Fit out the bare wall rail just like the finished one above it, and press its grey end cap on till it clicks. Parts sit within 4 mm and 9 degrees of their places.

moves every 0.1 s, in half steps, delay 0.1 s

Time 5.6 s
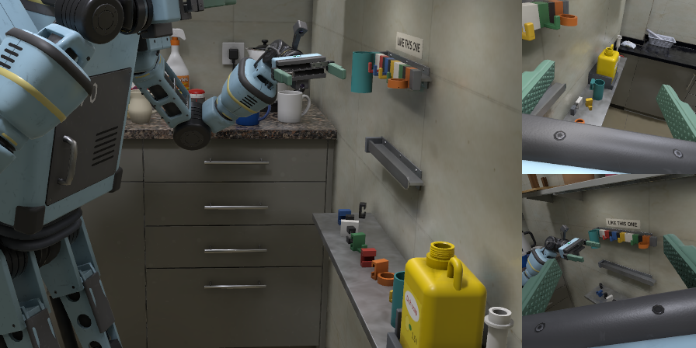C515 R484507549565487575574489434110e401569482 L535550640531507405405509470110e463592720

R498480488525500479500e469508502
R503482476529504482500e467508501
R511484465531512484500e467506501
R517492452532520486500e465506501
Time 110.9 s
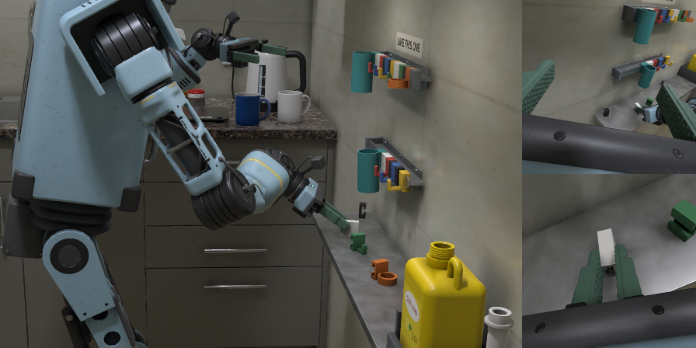C515 R558634656581557489487500401014e490601588 L513549741581507441441509420110e408592764

R505458466500512500500
R509452439500524500500
R512452419500530500500
R513458411500534500500
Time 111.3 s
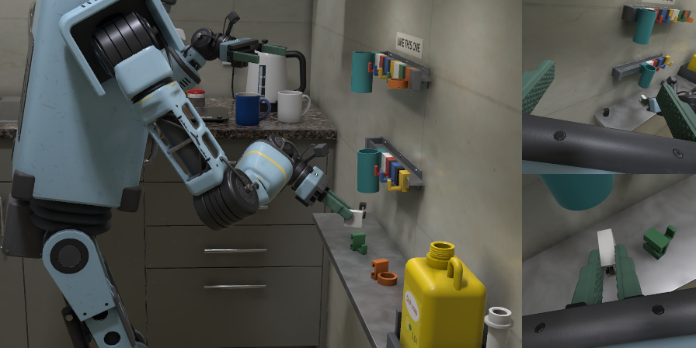C515 R560624644579557478472500404014e492600584 L513549741581507441441509420110e408592764

R512480407500536500500
R512502407498536500500
R511526409498534500500
R511540413500532500500
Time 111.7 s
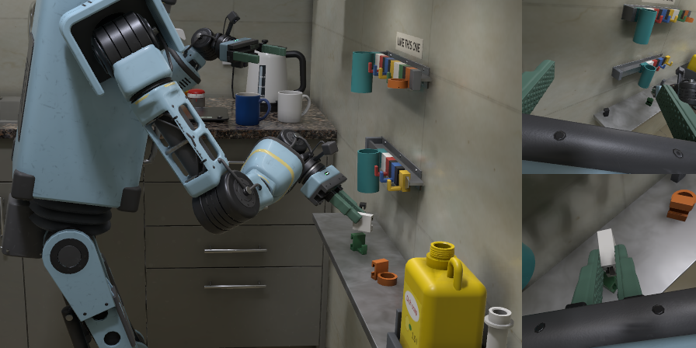C515 R563623624570557458449500414014e491600578 L513549741581507441441509420110e408592764

R507550426500526500500
R506548446498520500500
R502538472500512500500
R501524494500504500510
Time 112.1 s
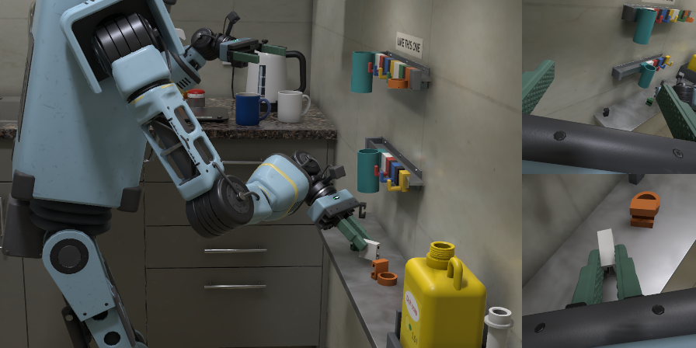C515 R564633612563557447436500423014e489601575 L513549741581507441441509420110e408592764

R500512500500500500508
hold
R500500500
hold
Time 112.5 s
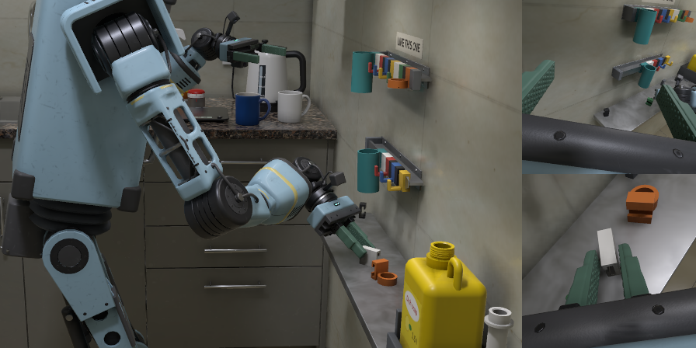C515 R564635612563557447436500423022e489601575 L513549741581507441441509420110e408592764

hold
R491490509
R482480516500498500500
R479470517500492500500
R484466514500484500505
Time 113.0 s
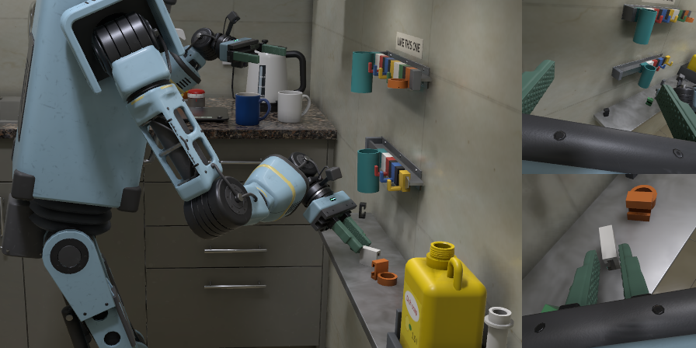C515 R561631615564557449438500422022e488602575 L513549742581507441441509420110e408592764

R493476503500474500500
R501492494500466500508
R505500491500462500500
R507500493500460500503
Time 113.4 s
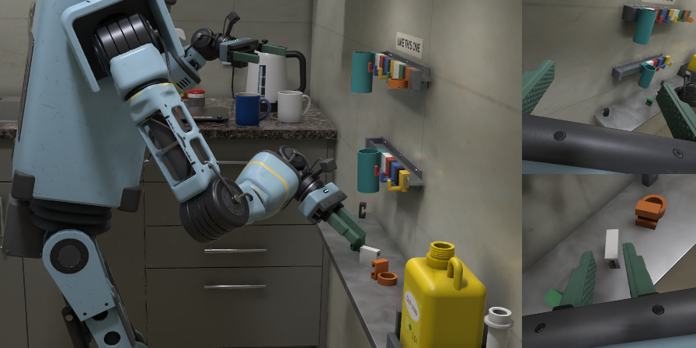C515 R560628615574557465458500409030e487599564 L513549741581507441441509420110e408592764

R507500493500460500500
R505500493502462500503
R503500492502462500500
R503500492500462500504
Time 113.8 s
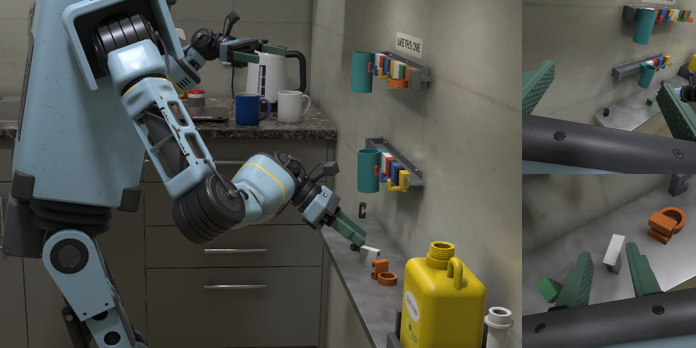C515 R561628613581557488486500401036e485593549 L513549741581507441441509420110e408592764

R505500493500462500500
R503500492500460502503
R501500492500460502500
R501500492500462500503
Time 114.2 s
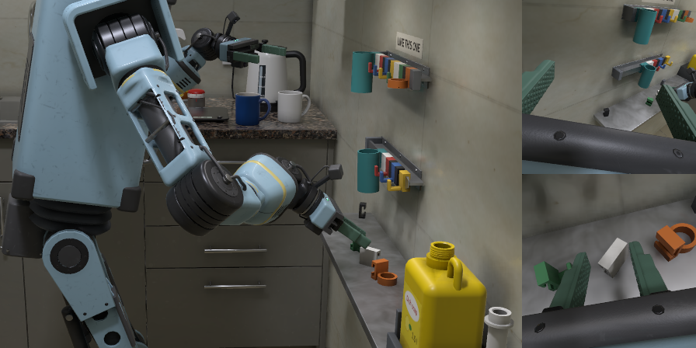C515 R562628612581557512515500401043e485583536 L513549741581507441441509420110e408592764

R501500494502462500500
R501498492502462500503
R501498492500462500500
R499500492500462500500
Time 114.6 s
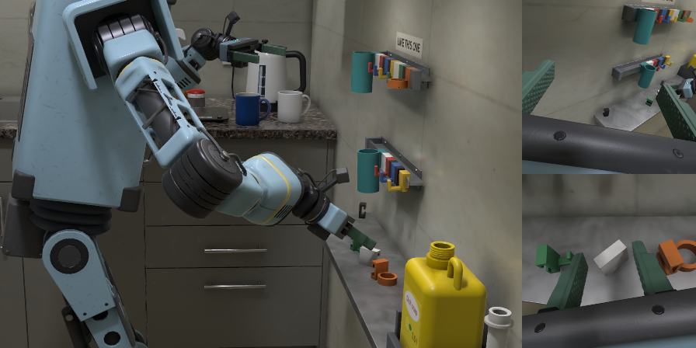C515 R562627610574557534542500409049e485572527 L513549741581507441441509420110e408592764

R499500492500460500500
R497500492500460502500
R497500492500462502500
R497500492502464500500
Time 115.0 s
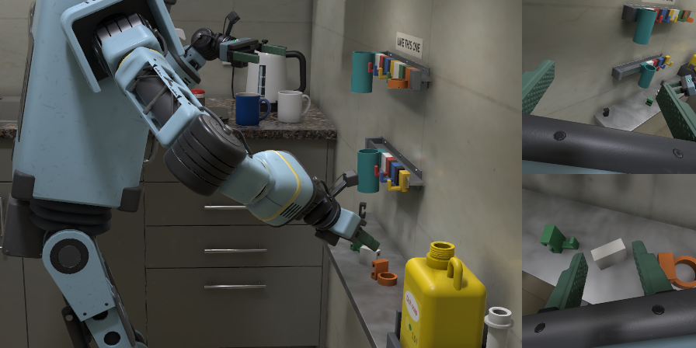C515 R562627608561558554566500425049e487562522 L513549741581507441441509420110e408592764

R499500494502472500500
R499498496500482500500
R498498498
hold
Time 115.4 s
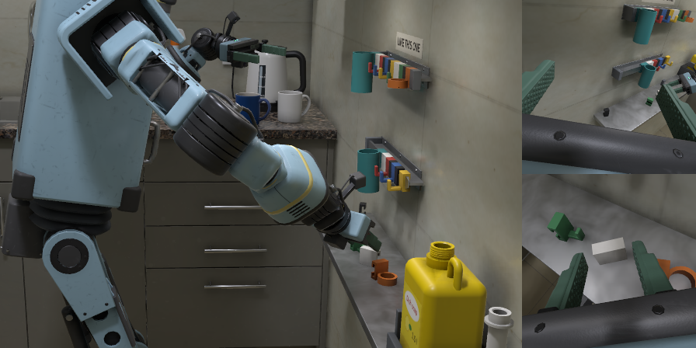C515 R562627607553557563576500436049e491556521 L514549741581507441441509420110e408592764

hold
hold
R505514509
R510526518
R511528520
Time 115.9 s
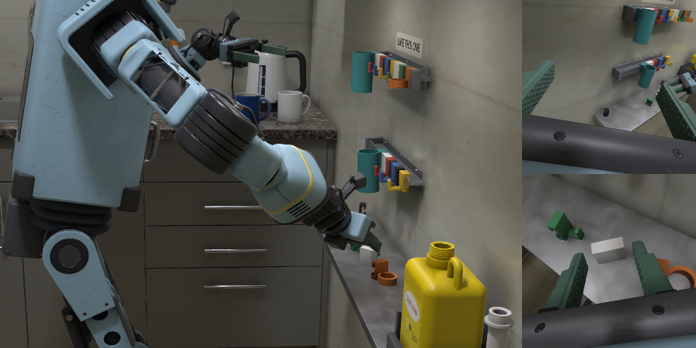C515 R562629608553557563576500436049e492558523 L513549741581507441441509420110e408592764

R512520518
R506512511
hold
hold
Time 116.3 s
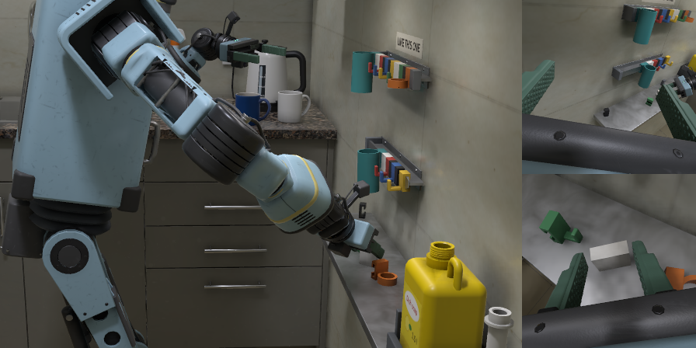C515 R564633611553557563576500435049e493561526 L513549741581507441441509420110e408592764

R500500500500500500460
R500500500500500500460
R500500500500500500460
R500500500500500500490
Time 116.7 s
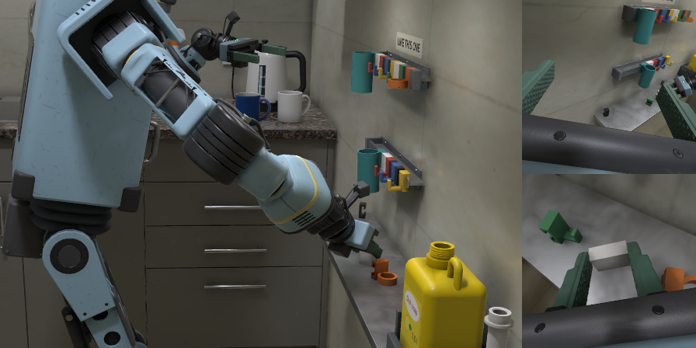C515 R564633611553557563576500435039e493561526 L513549741581507441441509420110e408592764

R500500500500500500490
R500500500500500500490
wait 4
R500486498
R503470494500502500500
R509452481500514500500
R513444468500528500500
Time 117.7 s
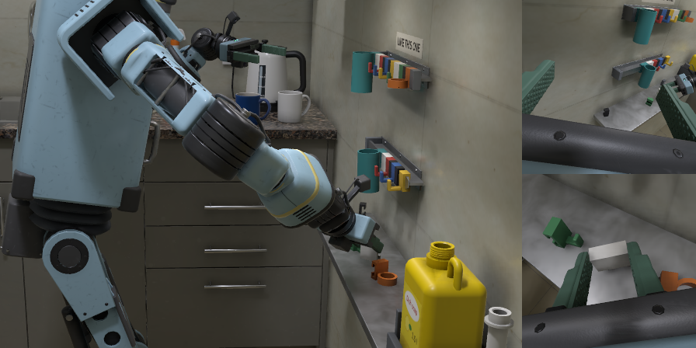C515 R565627609556557560574500432039e492558523 L514549741581507441441509420110e408592764

R514440460500534500500
R517440456500536500500
R517440454500536500500
R517440454500536500500
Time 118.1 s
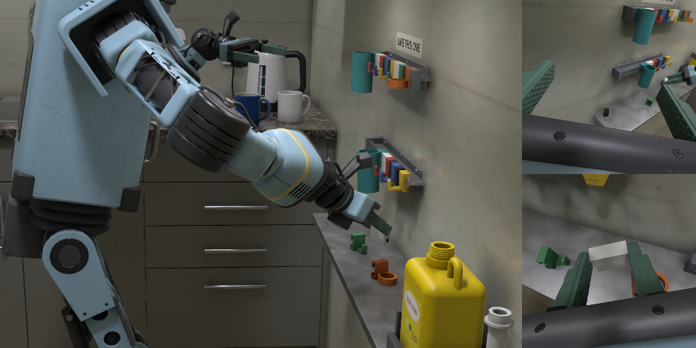C515 R568614600569558544554500416039e487553518 L513549741581507441441509420110e408592764

R517440454500536498500
R515440454500536498500
R515442456500536500500
R517442456500536500500
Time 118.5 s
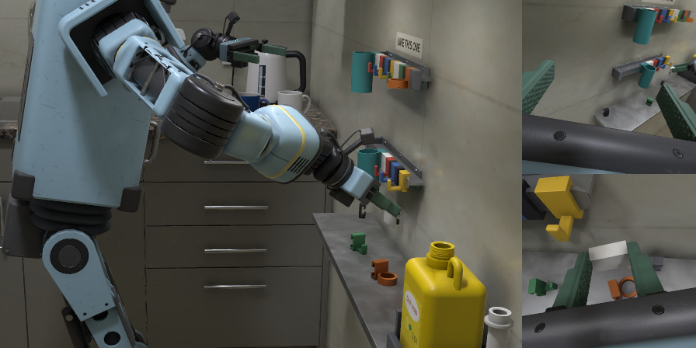C515 R571601590578557524529500404039e486548516 L513549741581507441441509420110e408592764

R522442463500534500500
R526448473500528500500
R529464492500516500500
R527482506498506500500
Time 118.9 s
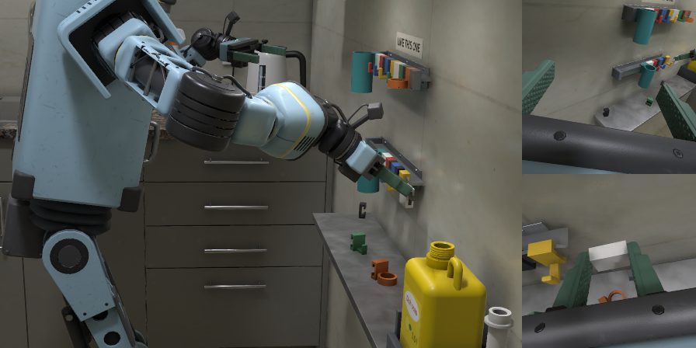C515 R576591584581557508510501400039e488547517 L513549741581507441441509420110e408592764

R517492509
hold
hold
hold
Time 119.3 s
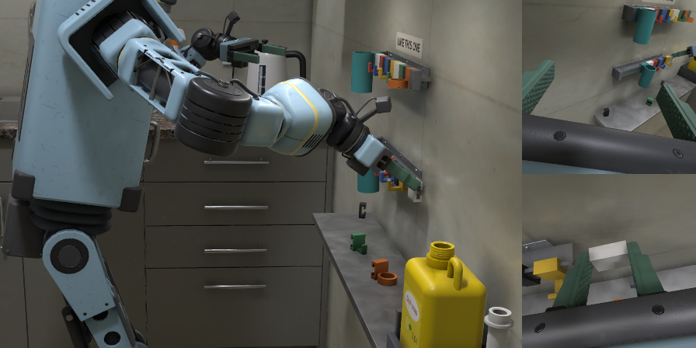C515 R579589585582557507509500400039e490549519 L513549741581507441441509420110e408592764

R498502514
R498502528500500502500
R497500534
R497500532500500502500
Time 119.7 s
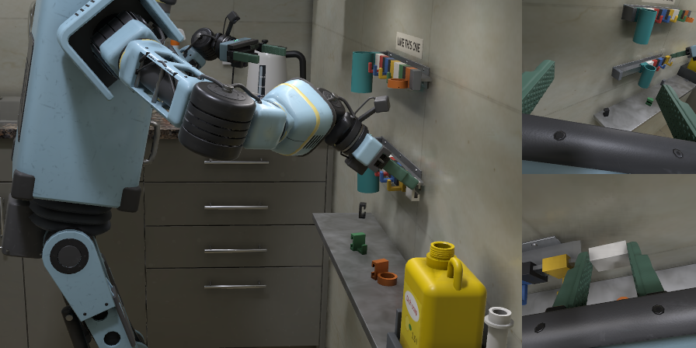C515 R578590590581558507509500400039e492552521 L514549741581507441441509420110e408592764

R497502534
R497500536
R496500542
R495500546
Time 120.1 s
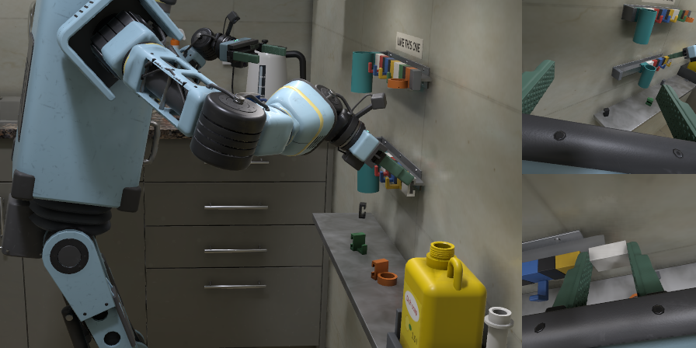C515 R577590598581559507509500400039e496557526 L513549741581507441441509420110e408592764

R496500542
R497500532
R500500516
hold
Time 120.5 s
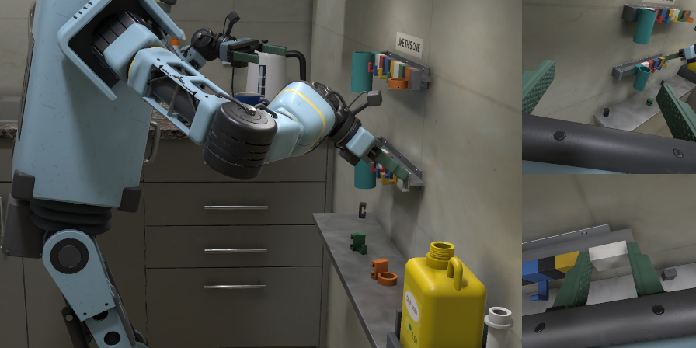C515 R577590605581559507509500400039e499560531 L513549741581507441441509420110e408592764

hold
hold
hold
R500500500500500500510
R500500500500500500507
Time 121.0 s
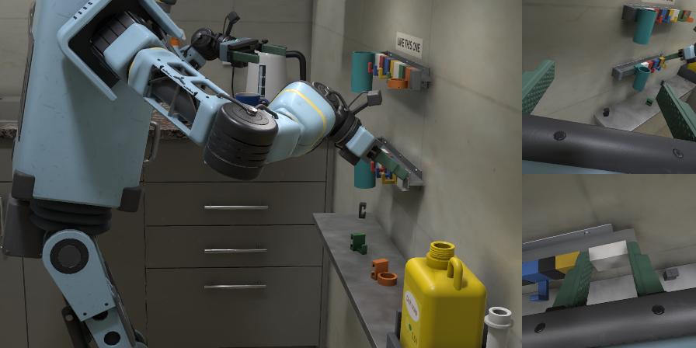C515 R577590605581559507509500400039e499560531 L513549741581507441441509420110e408592764

hold
hold
R494496499
R484486498
